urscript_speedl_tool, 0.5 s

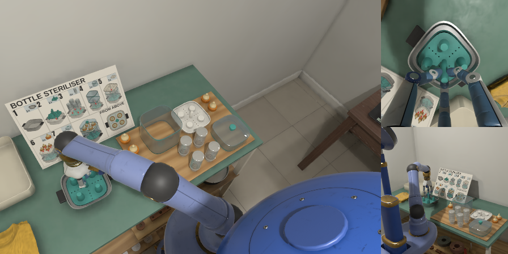R -257 1005 413, 0 100 -1, -69 -1 -72, 9, tips 0 -13 145, 11 6 146, -9 5 146. Base. Camera 1111, 12 82 55, 99 -14 0

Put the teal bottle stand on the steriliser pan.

speedl(in_tool([0.002, 0.000, 0.001, 0.00, 0.00, 0.00]), a=5)
rq_move(232)
set_thumb([0.000, -0.058, 0.035])
set_index([0.070, 0.043, 0.060])
set_middle([-0.066, 0.038, 0.058])
set_base([0.000, 0.000, 0.000])
